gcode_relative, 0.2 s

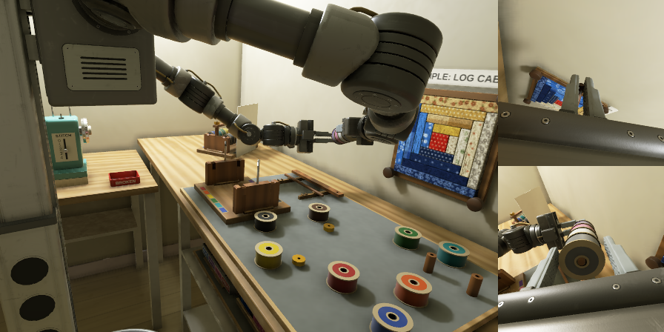R 687 -182 1046, 49 84 -24, 86 -51 0, 67. L 777 -29 981, 87 -50 0, 17 30 94, 8. Base. Camera -32 -771 1206, 51 80 -31, 85 -52 4

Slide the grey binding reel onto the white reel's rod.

T1 G91 G1 X0.1 Y1.0 Z-0.5 A0.0 B0.0 C0.0 S76.3
T2 G91 G1 X0.0 Y0.0 Z0.0 A0.0 B0.0 C0.0 S0.0
